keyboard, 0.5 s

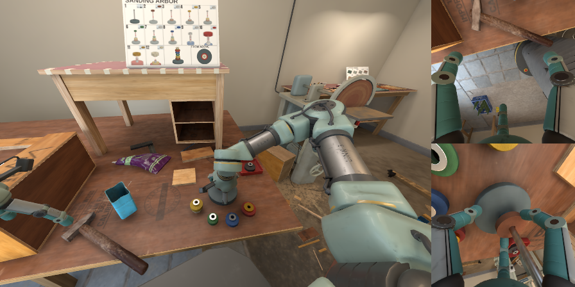R 33 486 401, -1 93 36, -3 -36 93, 70, tips 0 -49 146, 33 23 145, -33 22 145. L -401 315 136, 0 100 0, 91 0 42, 142, tips 0 82 147, 71 -41 147, -71 -41 147. Base. Head -25 33. Camera 1300, 0 55 84, 100 0 0

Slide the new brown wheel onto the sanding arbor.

R> d1 r90 w1 k11 l1 z12 thumb 0 2 0 index 19 2 4 middle -18 3 4
